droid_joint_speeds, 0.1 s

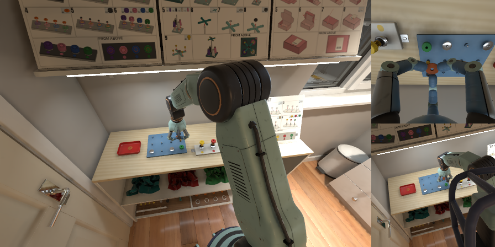R joints -1 26 96 -2 45 -41, 527 1 102, 8 -3 -100, 72 69 4, 22, tips 0 -21 132, 16 8 133, -16 8 133. Torso joints 288. Base. Head -25 42. Camera 48 175 666, 67 -31 -67, -42 -91 0

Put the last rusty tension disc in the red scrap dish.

[-0.40, 0.18, -0.33, -0.19, 0.06, 0.56, 0.95, 0.000, 0.000, 0.000, 0.000, 0.000, 0.000, 0.000, 0.000, 0.000, 0.000, 0.000, 0.000, 0.00, 0.00, 0.00]
